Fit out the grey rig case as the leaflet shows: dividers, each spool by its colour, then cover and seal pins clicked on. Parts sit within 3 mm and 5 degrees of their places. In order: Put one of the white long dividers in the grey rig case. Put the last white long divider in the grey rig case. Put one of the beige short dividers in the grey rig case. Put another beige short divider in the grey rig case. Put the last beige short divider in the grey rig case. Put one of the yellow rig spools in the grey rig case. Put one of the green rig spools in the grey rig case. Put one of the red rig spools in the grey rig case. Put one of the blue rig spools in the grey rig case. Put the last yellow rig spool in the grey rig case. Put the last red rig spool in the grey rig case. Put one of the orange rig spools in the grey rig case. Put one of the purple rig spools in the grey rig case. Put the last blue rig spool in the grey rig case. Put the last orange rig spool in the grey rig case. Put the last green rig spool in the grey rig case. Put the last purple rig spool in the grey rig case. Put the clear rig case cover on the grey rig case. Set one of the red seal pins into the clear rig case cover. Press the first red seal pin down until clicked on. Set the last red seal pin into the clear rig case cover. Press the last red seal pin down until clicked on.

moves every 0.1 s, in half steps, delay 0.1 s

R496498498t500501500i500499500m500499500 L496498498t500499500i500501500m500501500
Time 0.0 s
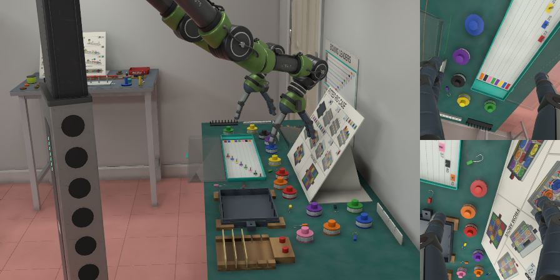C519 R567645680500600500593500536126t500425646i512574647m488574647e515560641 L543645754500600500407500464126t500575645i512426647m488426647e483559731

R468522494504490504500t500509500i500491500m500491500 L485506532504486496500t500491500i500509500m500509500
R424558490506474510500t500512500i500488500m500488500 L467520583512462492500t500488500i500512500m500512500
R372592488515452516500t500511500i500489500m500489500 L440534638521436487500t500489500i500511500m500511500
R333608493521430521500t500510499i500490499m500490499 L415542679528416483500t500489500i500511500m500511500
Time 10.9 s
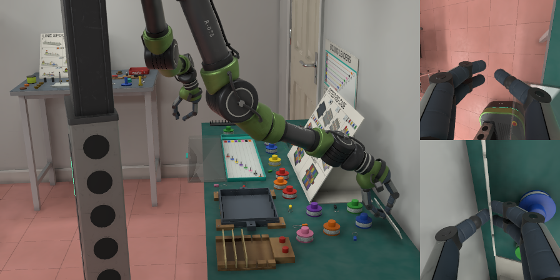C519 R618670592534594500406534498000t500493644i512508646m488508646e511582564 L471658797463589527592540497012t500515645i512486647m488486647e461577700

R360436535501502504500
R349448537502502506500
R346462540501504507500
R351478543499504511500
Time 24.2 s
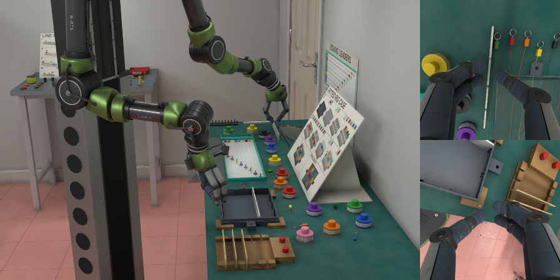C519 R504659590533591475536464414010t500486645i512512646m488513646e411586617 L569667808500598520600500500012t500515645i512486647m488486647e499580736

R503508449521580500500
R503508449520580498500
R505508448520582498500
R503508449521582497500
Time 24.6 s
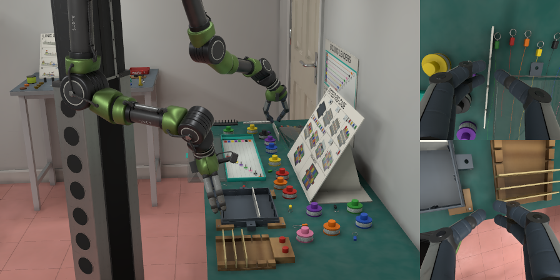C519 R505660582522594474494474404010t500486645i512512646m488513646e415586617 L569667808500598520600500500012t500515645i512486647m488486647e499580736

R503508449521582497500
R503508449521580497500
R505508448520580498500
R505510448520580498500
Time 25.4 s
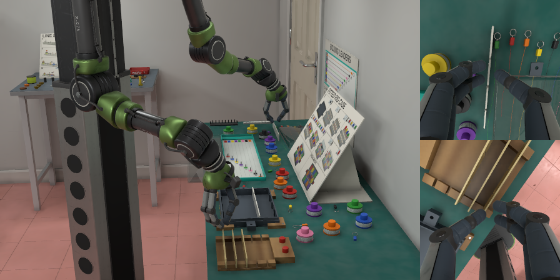C519 R507663566503599486419494442010t500486645i512512646m488513646e422586614 L569667808500598520600500500012t500515645i512486647m488486647e499580736

R503508449519578497500
R501508453519574497500
R501506459514562498500
R499504469511548498500
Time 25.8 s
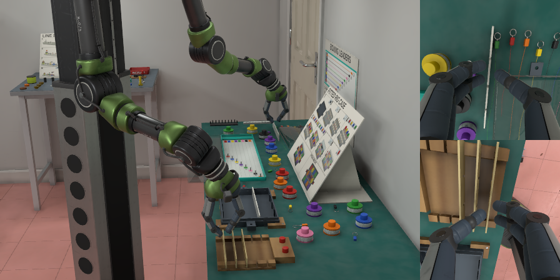C519 R507665559500600496402499481010t500486645i512512646m488513646e425586611 L569667808500598520600500500012t500515645i512486647m488486647e499580736

R500502482507530499500
R499500490
hold
hold
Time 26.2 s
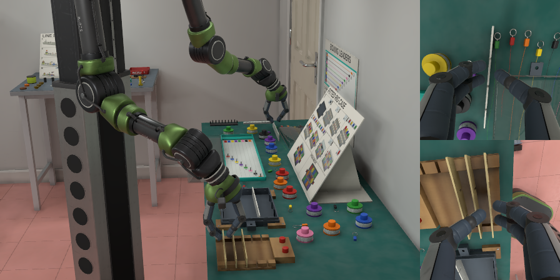C519 R508665556500600500400500498010t500486645i512512646m488513646e427586610 L569667808500598520600500500012t500515645i512486647m488486647e499580736

hold
L496514498
L496530498
L496542498
L497542500t500496500i500504500m500504500
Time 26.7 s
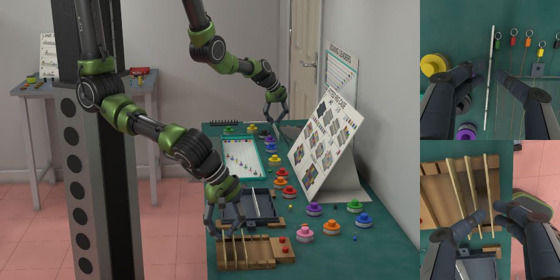C519 R508665555500600500400500498010t500486645i512512646m488513646e427586610 L568669808500598520600500500012t500515645i512486647m488486647e499580736

L497532500t500495500i500505500m500505500
Li500505500m500505500
Lt500495500i500505500m500505500
Lt500495500i500505500m500505500
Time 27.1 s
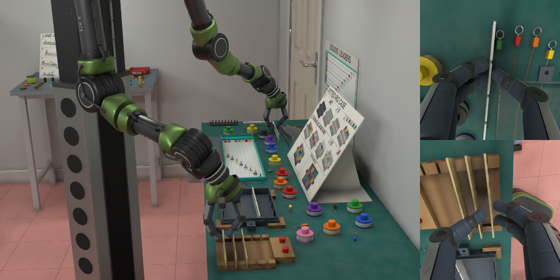C519 R508665556500600500400500498010t500486645i512512646m488513646e427586610 L568674808500598520600500500004t500511645i512490647m488490647e502578739

Lt500495500i500505500m500505500
L499500499t500496498i500504498m500504498
Lt500491495i500508496m500508496
Lt500486492i500511494m500511494
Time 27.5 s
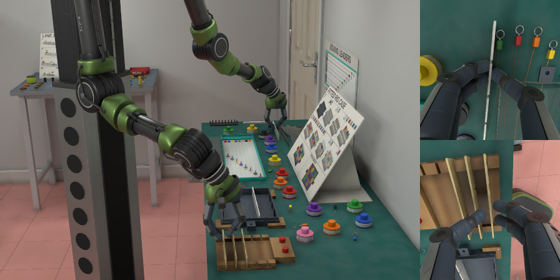C519 R507665555500600500400500498010t500486645i512512646m488513646e427586610 L568675808500598520600500500000t500509646i512492647m488493647e502578739

hold
L497494500t500486493i500512495m500511495
L497474500
L496450493500502500500
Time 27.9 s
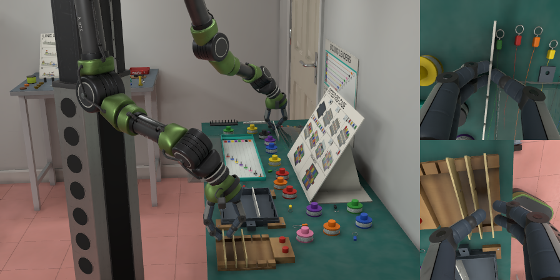C519 R508665556500600500400500498010t500486645i512512646m488513646e427586610 L569675808500598520600500500000t500507645i512493646m488493646e502578739

L494432463500514500500
L489426424501528501500
L483434387501544504500
L480442360502554506500
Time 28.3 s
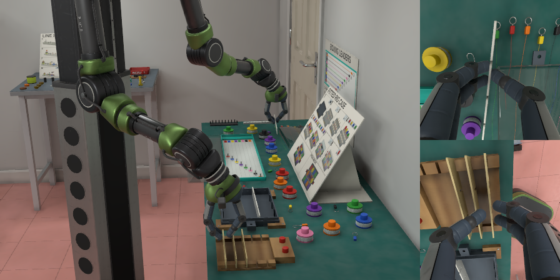C519 R508665556500600500400500498010t500486645i512512646m488513646e427586610 L568665801501598520600501492000t500507645i512493647m488493646e497581732

L478454346504562507500
L476460337502566509500
L472468333501570507500
L465476331499572508500
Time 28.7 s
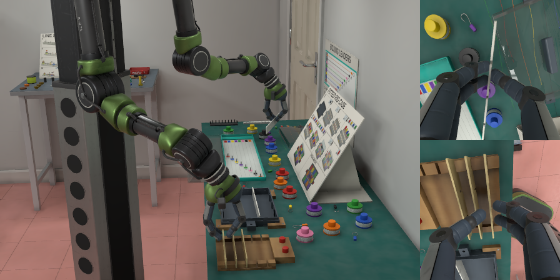C519 R508665555500600500400500498010t500486645i512512646m488513646e427586610 L565657777504598522592505460000t500507645i512493647m488493646e485586717

L459484330497574508500
R497500500 L457488330497576508500
L454494333497578508500
L451496333495578510500
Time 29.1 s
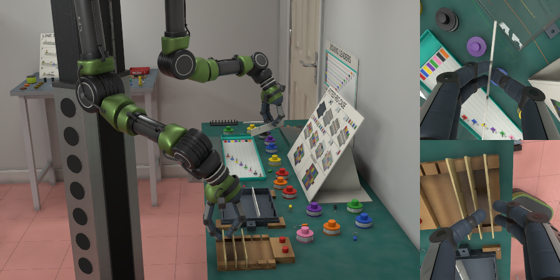C519 R507665555500600500400500498010t500486645i512512646m488513646e427586610 L559655751508598519568509428000t500507645i512493647m488493646e473586707

L449500334495578510500
L449502334495580510500
L446504334495580510500
L446504334495580510500
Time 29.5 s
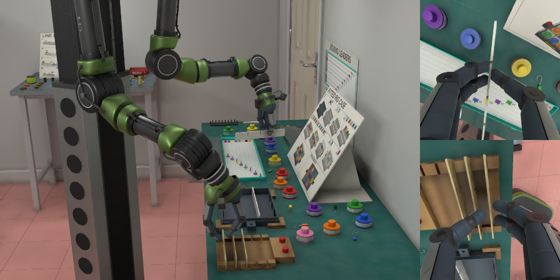C519 R507665555500600500400500498010t500486645i512512646m488513646e427586610 L552654724510598514532511406000t500507645i512493647m488493646e462585704

L446504334495580510500
L446504334495580510500
L446504334494580511500
L446504334495580512500
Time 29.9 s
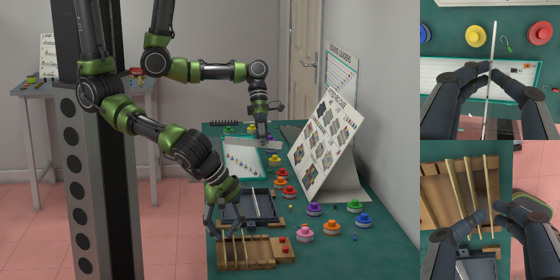C519 R507665555500600500400500498010t500486645i512512646m488513646e427586610 L544655698509599509489510401000t500507645i512493647m488493646e456584708

L448504335495580512500
L446504334495580512500
L446504334494580511500
L446504334495578510500
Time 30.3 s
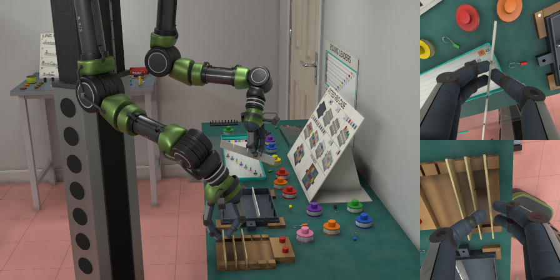C519 R507665555500600500400500498010t500486645i512512646m488513646e427586610 L536656672506600505448507415000t500507645i512493647m488493646e461585715

L446510334493578507500
L448516332491578502500
L449522334490578498500
L451528335488578492500
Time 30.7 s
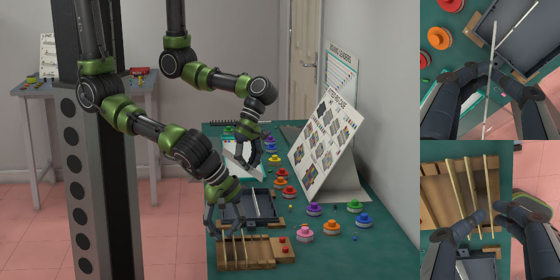C519 R507665555500600500400500498010t500486645i512512646m488513646e427586610 L529658646505600500417504444000t500507645i512493647m488493646e474586712

L452532343485574489500
L455534353484570488500
L464532377485558489500
L471526403489546491500
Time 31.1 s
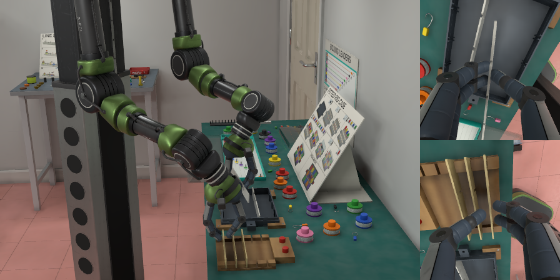C519 R507665555500600500400500498010t500486645i512512646m488513646e427586610 L522663621509599491402507480000t500507645i512493647m488493646e485586699

L480516441492528494500
hold
hold
hold
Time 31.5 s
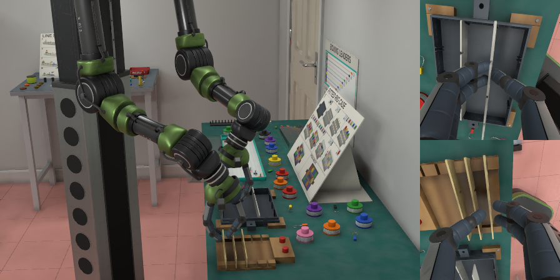C519 R507666555500600500400500498010t500486645i512512646m488513646e427586610 L519666611511598486401510496000t500507645i512493647m488493646e488584691

hold
Lt500487494i500513494m500512495
hold
hold
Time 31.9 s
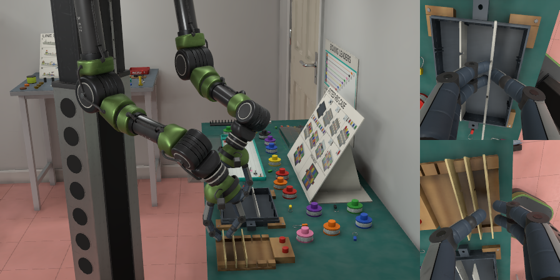C519 R507665555500600500400500498010t500486645i512512646m488513646e427586610 L519666611511598485401510496000t500507645i512493647m488493647e488584691

L503500503
hold
hold
hold
hold
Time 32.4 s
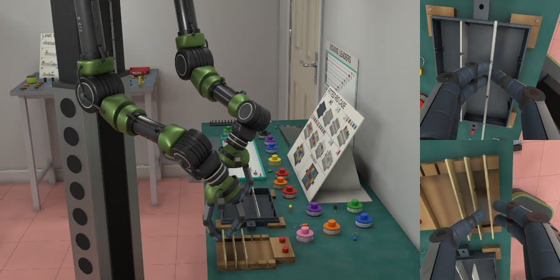C519 R507665555500600500400500498010t500486645i512512646m488513646e427586610 L520666611511598485401510496000t500508645i512493647m488493647e488584690

L500504500
L500506500501502501500
L501512501
L501514501
L500516500
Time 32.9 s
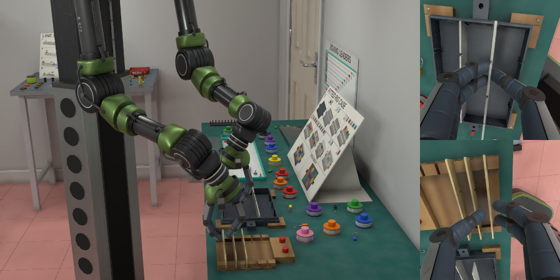C519 R507665555500600500400500498010t500486645i512512646m488513646e427586610 L520667611510598486401510497000t500508645i512493647m488493647e489583690

L497518497
L499518499
L499518501497500500500
L500518503494500500500
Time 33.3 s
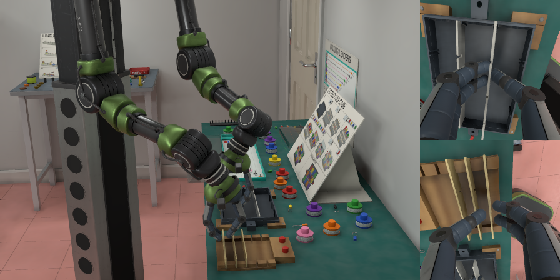C519 R507665555500600500400500498010t500486645i512512646m488513646e427586610 L520670610510599486400509497000t500508645i512493647m488493647e490583688

L498518504492498499500
L498516504492500499500
L498514504
L498510504
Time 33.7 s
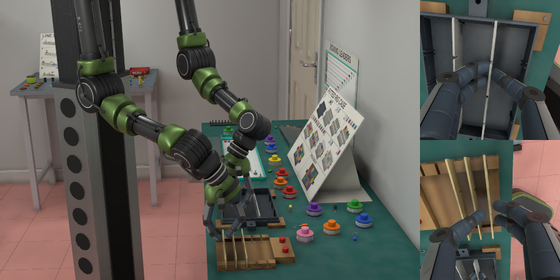C519 R507665555500600500400500498010t500486645i512512646m488513646e427586610 L520673610510598483401510496000t500508645i512493647m488493647e490583689

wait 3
Lt500494497i500506497m500506497
Lt500501500i500501500m500501500
Lt500502500i500499500m500498500
Lt500502500i500497500m500497500
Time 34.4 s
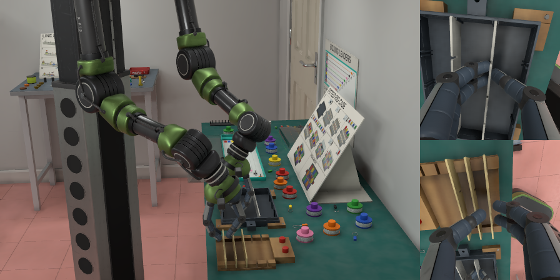C519 R507665555500600500400500498010t500486645i512512646m488513646e427586610 L520674611510598481401510496000t500509645i512493647m488493647e490583689

Lt500503500i500496500m500496500
Lt500506500i500494500m500494500
Lt500505500
hold
